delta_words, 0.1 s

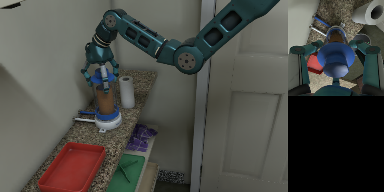R -168 438 859, 0 100 0, 98 0 -22, 82, tips 0 -49 152, 43 25 152, -44 25 152. Base. Camera 608, -2 50 87, 100 5 0

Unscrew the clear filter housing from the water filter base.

R right 0 ccw 16 close 18t500518496i475486494m525486494 B500500500
